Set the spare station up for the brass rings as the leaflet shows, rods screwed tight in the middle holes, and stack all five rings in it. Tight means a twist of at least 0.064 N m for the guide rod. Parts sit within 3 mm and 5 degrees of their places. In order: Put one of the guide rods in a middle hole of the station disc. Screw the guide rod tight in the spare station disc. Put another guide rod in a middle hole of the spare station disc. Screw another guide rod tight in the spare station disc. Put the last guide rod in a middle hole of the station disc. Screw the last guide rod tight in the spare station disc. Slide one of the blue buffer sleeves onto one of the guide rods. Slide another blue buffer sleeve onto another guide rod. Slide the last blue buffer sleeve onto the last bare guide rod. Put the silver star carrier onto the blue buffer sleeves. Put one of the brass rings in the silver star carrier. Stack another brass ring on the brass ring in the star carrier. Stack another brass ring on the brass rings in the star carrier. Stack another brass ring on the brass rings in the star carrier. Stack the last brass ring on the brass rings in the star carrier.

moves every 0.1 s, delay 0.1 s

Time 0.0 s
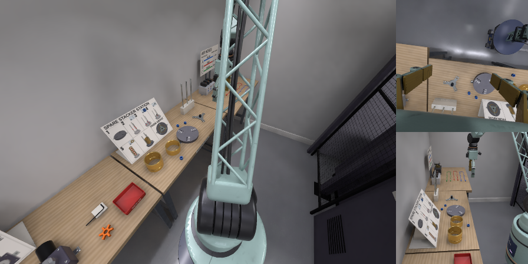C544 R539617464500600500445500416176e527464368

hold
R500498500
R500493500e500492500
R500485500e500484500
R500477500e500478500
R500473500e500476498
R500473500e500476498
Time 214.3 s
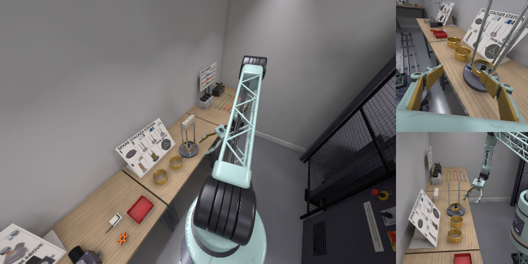C544 R509717426419550469464499593122e568560428

R471500449
R461499455498499500503
R453499462
R449500467499498500500
R447500471
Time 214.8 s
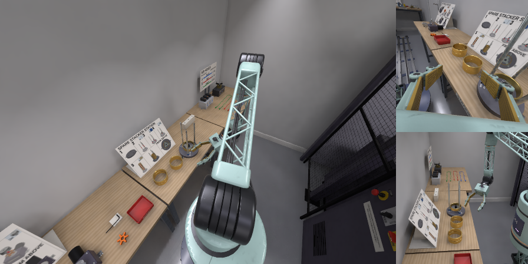C544 R492717403418549471466500594125e564557429

R445500472500499499500
R445500473500501500500
R446500474
R446501474500501500500
R445502474500502500500
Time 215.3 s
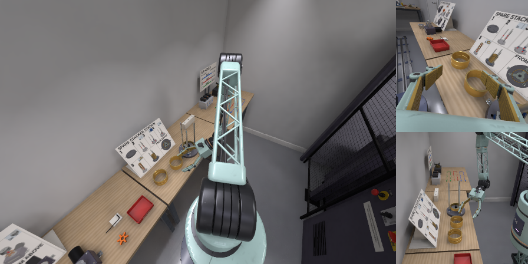C544 R465717389419550471466500594125e539558435

R445503474
R446504475500502501500
R450505477
R457506480500502501500
R468507485
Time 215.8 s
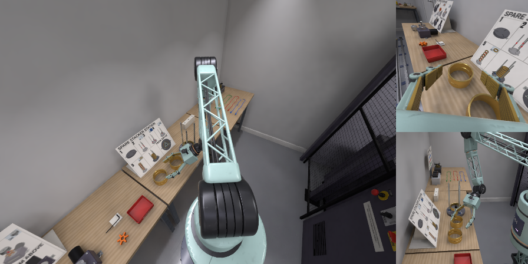C544 R441718378419551472468500595125e508563438

R478507490
R488506494
R494505497
hold
hold
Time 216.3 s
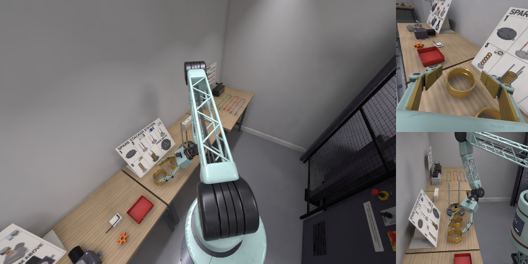C544 R430722374418550474469500595125e494568438

hold
R495511499500500500497
R491521498
R491525498
R496520499
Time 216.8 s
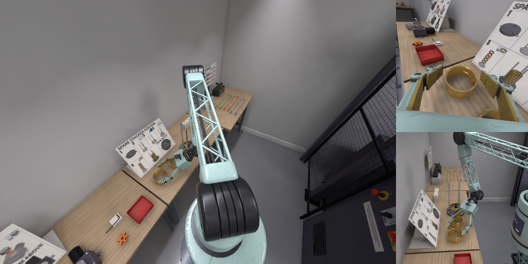C544 R428727373418550473469500595122e491574438

R499514500500501500500
R499509500
R500504500
hold
hold
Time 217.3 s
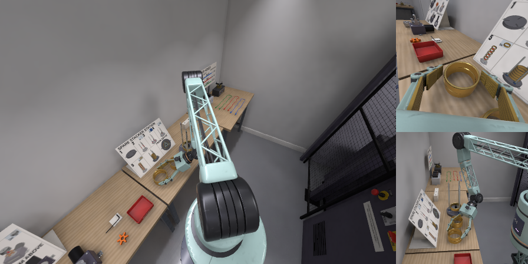C544 R427733373417550473469500595122e489581439

R500500500500500500475
hold
hold
hold
hold
hold
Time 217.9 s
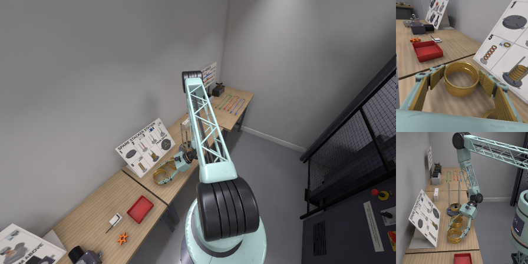C544 R427733373417550473469500595109e490581439

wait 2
R502489501
R504477503
R508463508
R512455513
R516450518
R518450519
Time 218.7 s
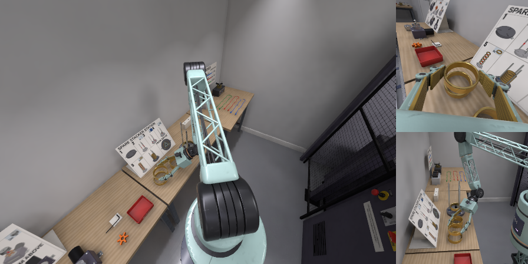C544 R430720376418551475470500596109e494566437

R519452521
R519452522
R521452523
R521454524500499501500
R521455525
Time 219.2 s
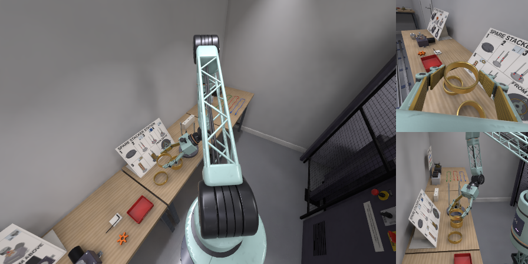C544 R440695386418551474470500595109e508536429

R521455526
R522456528
R523457530
R523461532
R523464535
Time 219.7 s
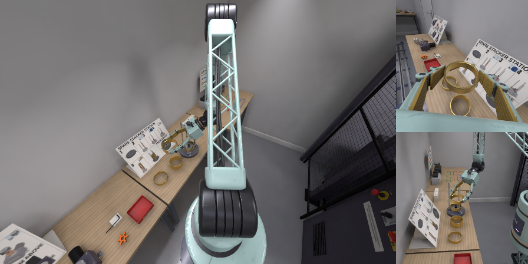C544 R451672400418551473469500595109e520511416

R523465537500499502500
R524467539
R524471541500498501500
R525475543500496501500
R526484546500494501500
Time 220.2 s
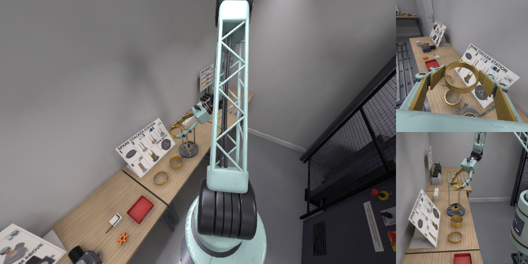C544 R464655419419551471467501594109e529500407

R526494547500493502500
R522505542501494502500
R517512534501495502500
R511515522501498501500
R506514512501499500500
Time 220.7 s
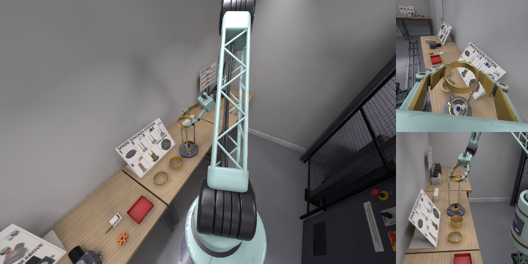C544 R476653440423550460454501589109e533509413

R502511504
R500507501
R500503501
hold
hold
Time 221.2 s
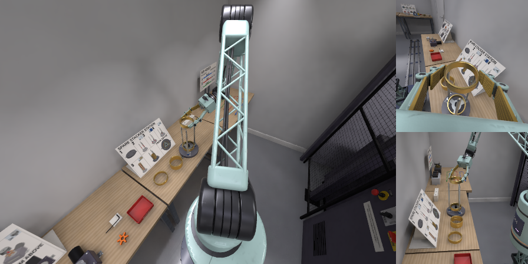C544 R478658443423550460454500589109e534514416

hold
R500506500
R500512500
R499517501
R500519501
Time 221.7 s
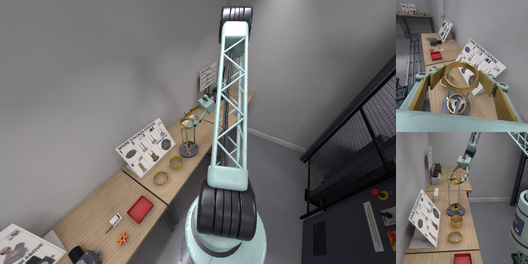C544 R478659443424551460453500588109e534516418

R500523500
R500528499
R500539499
R500549500
R500556500
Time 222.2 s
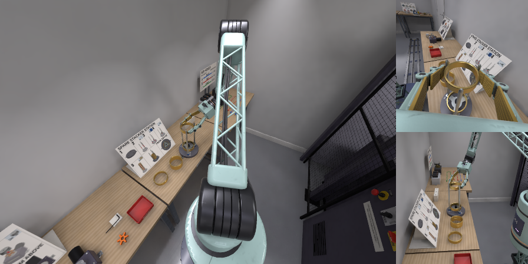C544 R478672443423550459453500588109e535527424

R501557500
R501557500
R501556500
R500552500
R500545500
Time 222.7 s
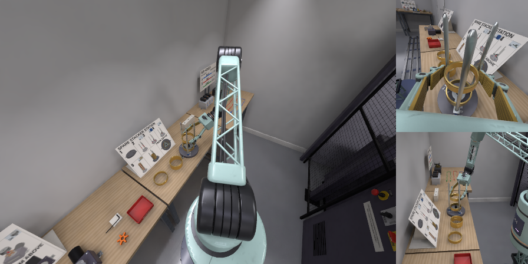C544 R478704443423549459453500588109e536553434

R500533500
R500522500
R500512500
R500507500501500499514
R500503500500500499513
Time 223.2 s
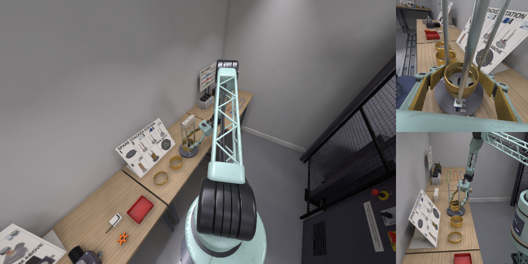C544 R478720443423550460453500589109e537567437

hold
hold
hold
hold
R510496505
R522492510500501500500
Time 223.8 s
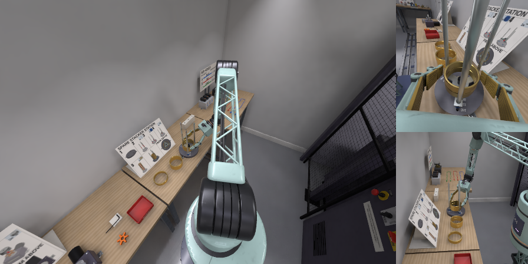C544 R478721443424550460453500589122e537567437

R537487513500504500500
R546486509500507501500
R549488498500512501500
R545493485500517500500
R533499468500521500500
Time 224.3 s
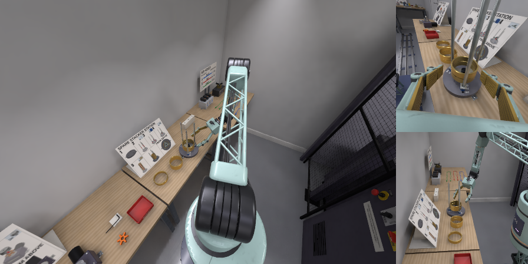C544 R496715447420550468462500593122e553563433

R522503455500521500500
R505505449500514500500
R489505450499506499505
R477505450498503499500
R472505449498504500503
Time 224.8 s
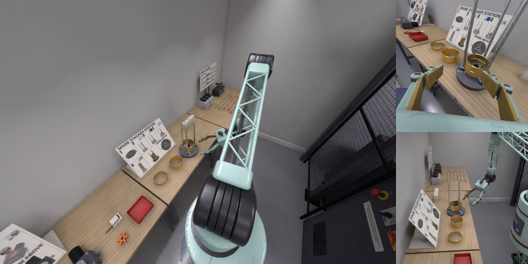C544 R504716426413550494492499600122e574557425

R470505449499507500500
R466506452499510501500
R460504457499512501500
R454502467499513501500
R448501483499512500500
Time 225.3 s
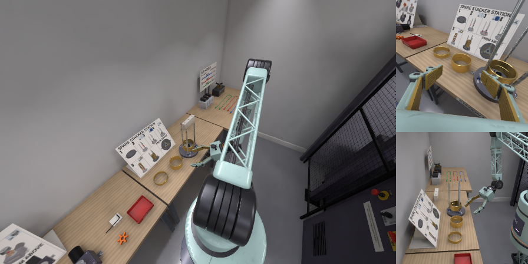C544 R490719403413549506506499600125e573565428

R446500498499511500500
R449500510500509500500
R456501514500507501500
R469503514501505501500
R480505511
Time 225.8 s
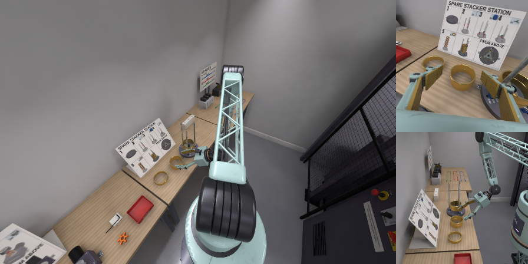C544 R464719399417551522526500597125e542573438

R489506507501502501500
R495505504
R497503501
hold
hold
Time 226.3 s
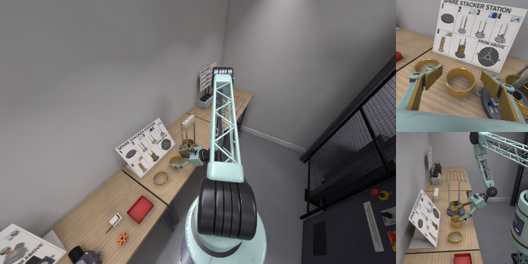C544 R457722403417550526530500596125e532577440

hold
R496511501500500500497
R492521502
R491525502
R496520501500500500507
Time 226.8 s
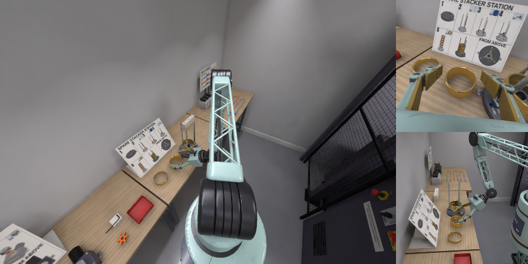C544 R455726403417550525529500596125e530581441

R499514500
R499510501
hold
hold
hold
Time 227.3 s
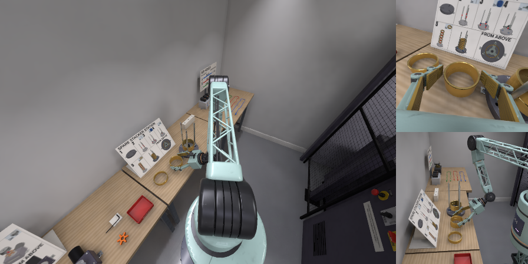C544 R453733404417550525529500596122e528589441

R500500499500500500475
hold
hold
hold
hold
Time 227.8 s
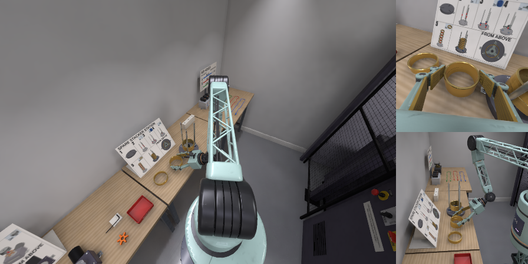C544 R453733404417550525529500596108e528588441

hold
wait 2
R501489500
R501476499500499500500
R504460497500495500500
R506450494500491500500
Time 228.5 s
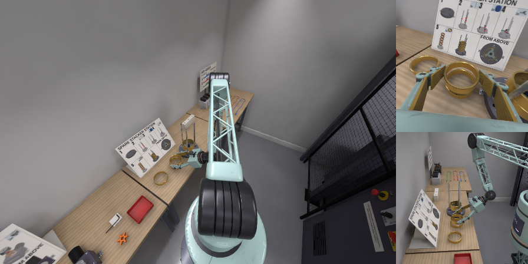C544 R454727403417550525529500596108e528584441

R511445493500488501500
R513444490500485501500
R515446490500482501500
R516447489500481501500
R517447490500480501500
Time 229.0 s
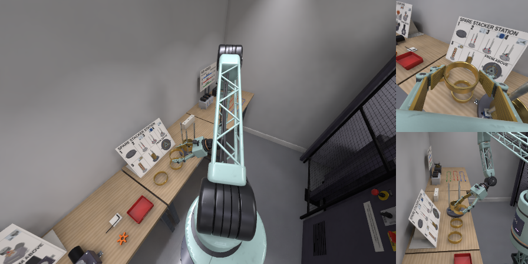C544 R460700399414551505505500600108e537548432

R518447491500480501500
R518446495500482501500
R517445501500485500500
R515446511500487500500
R512449520500489501500
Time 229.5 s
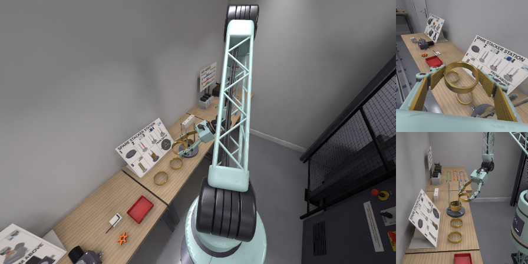C544 R468672396417551479476500597108e539514415

R510456532500491502500
R509464541499492502500
R509473549499493502500
R508483554500495502500
R508491557501496503500
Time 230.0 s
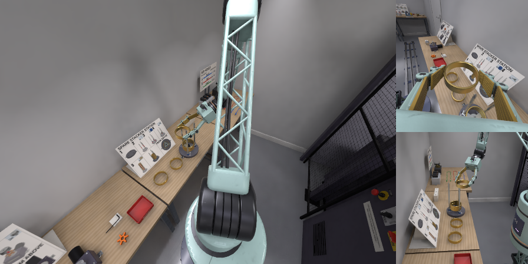C544 R474653415422552465460501592108e534498405

R508497556501497503500
R508503551501498502500
R507509543501499501500
R504511530501500501500
R502512519
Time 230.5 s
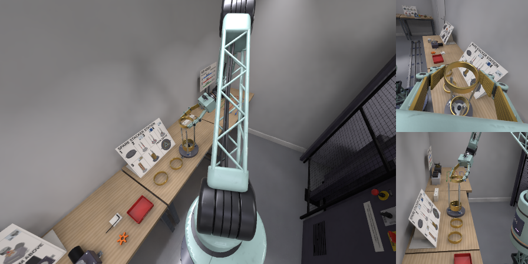C544 R477654440424550459453501588108e533509413

R501510509
R501507503
R501503501
hold
hold
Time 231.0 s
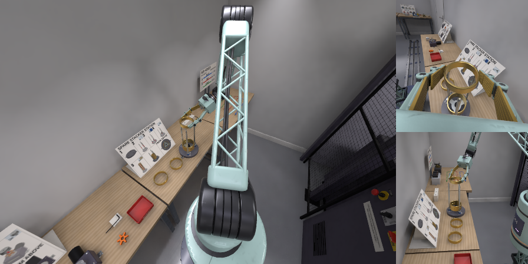C544 R478658443423550460454500589108e534515417

hold
R501505501
R501511501
R500516500
R500518500
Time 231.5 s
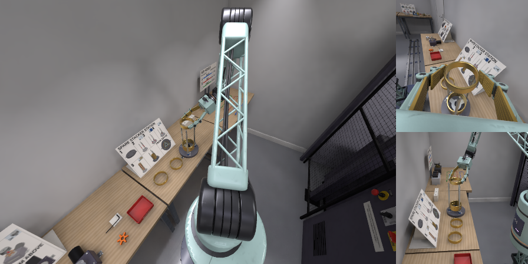C544 R478660443423550460454500589108e534516418

R500521500
R500524500
R500534499
R500543500
R500550500
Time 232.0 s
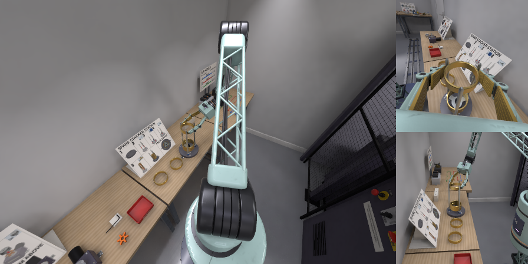C544 R478673443423550460454500589108e535526423

R500552500
R501553499
R501552500
R501546500
R500538500
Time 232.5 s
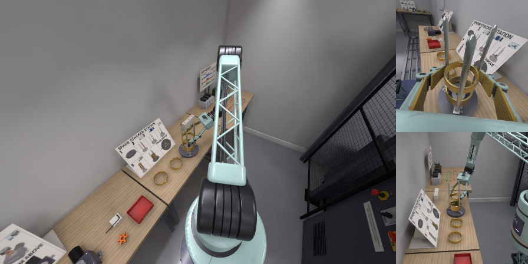C544 R478702443423549459453500588108e537549433

R500527500
R500518500
R500510500
R500506500501500499514
hold
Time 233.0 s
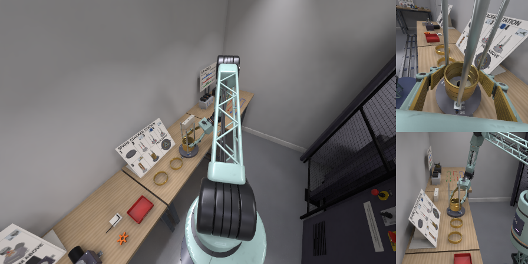C544 R478714443423550460454500589108e537561436

R501501500500500500500
hold
hold
hold
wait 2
R510496505
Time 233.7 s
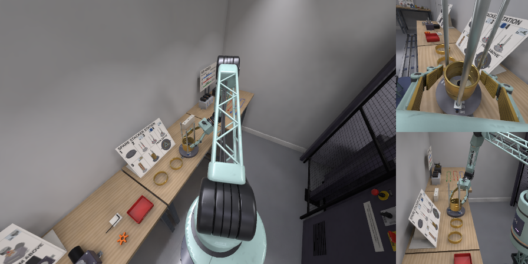C544 R478714443423550460454500589122e537561436

R522492510
R537486514
R546484513500501500500
R550484506500503500500
R550486493500504500500
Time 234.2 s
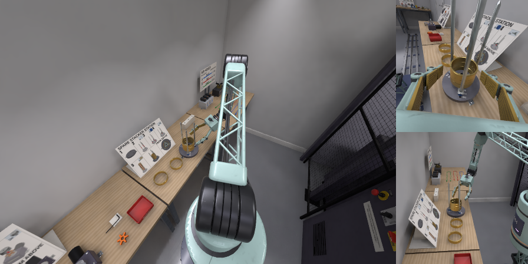C544 R494708448423550461455500589122e546559434

R541492474500505500500
R529497459500506500500
R514502448499506500500
R501505444499505500500
R488506443499503499500
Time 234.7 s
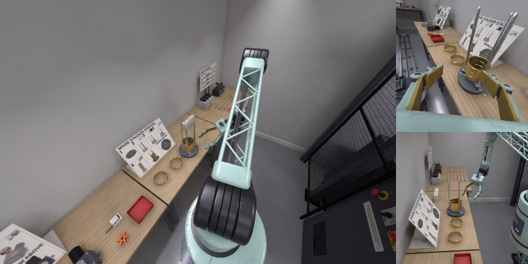C544 R509706431418550471466499594122e566551426

R479506445499501499500
R469506450
R461507455498499499505
R454506461
R451507465499499499503
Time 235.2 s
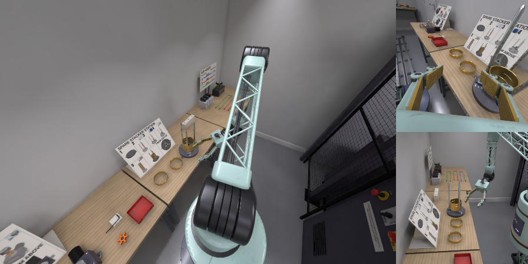C544 R497709408417550475470499595122e566549425

R449508469
R447509470
R447510473
R446512474
R446513475
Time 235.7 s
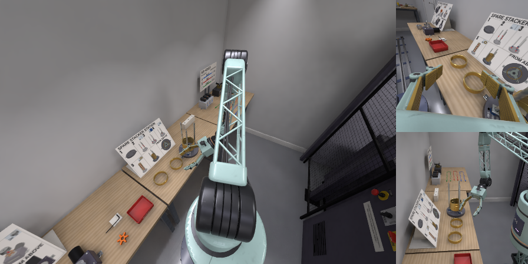C544 R469714391418551474469500595125e544554433

R446514475
R447515476
R448516476500501501500
R452517478
R459518481
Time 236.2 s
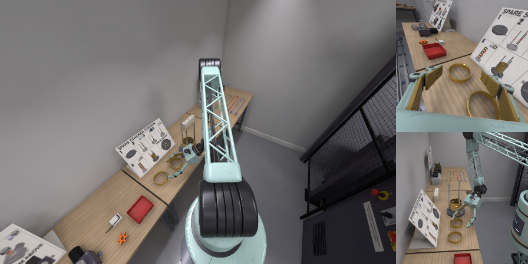C544 R442721379418550473469501595125e513565438

R471516487
R481512492
R490508495
R494507497
R497504499
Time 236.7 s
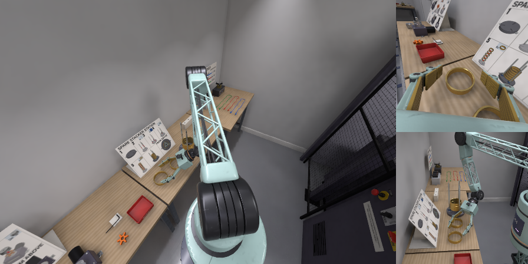C544 R431728374418550473469500595125e495575439

hold
hold
hold
R496507498500500500503
R493514496500500500497
R492520496
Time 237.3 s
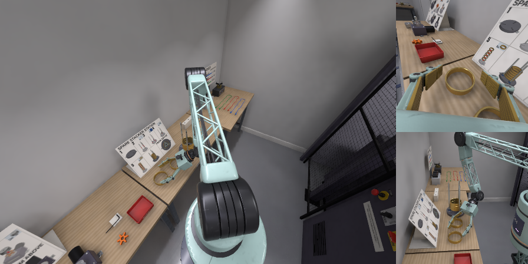C544 R430729374418550474470500595125e493577439

R495520497
R497517499
R498513499
R499508500
R500504500
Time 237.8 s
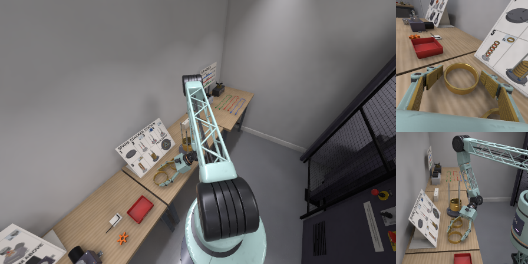C544 R427738372417549473469500595122e489587440

R501502500
hold
hold
R499500500500500500475
hold
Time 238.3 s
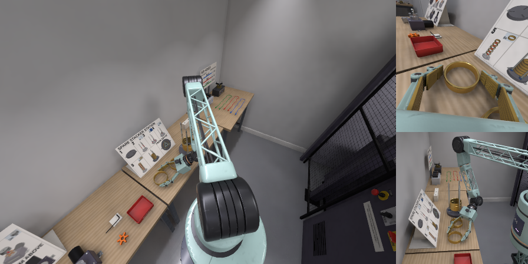C544 R427739372417550474470500595122e489588440

hold
hold
hold
hold
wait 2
R502489501
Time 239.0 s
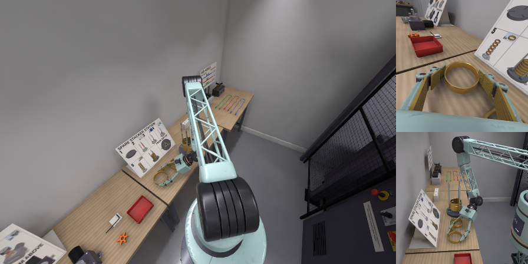C544 R427739372417550474470500595108e489588440

R503475503
R507460506
R511451510
R515447515
R517446517
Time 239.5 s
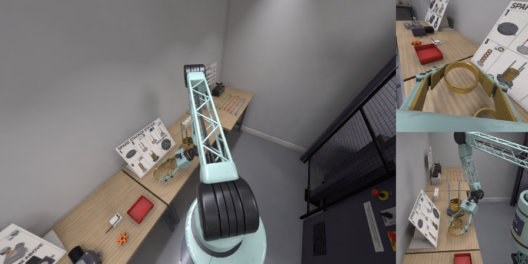C544 R430723375418551475470500595108e493572438

R518447518
R519448520
R520449522500499502500
R520450523
R521451524499498501500
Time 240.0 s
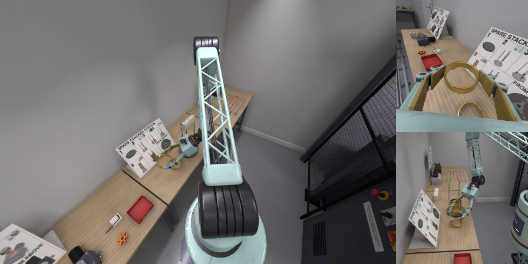C544 R439699384418551474470500595108e507540431

R521452526
R521455530
R521456532500499502500
R522458535500498502500
R522462537500497501500
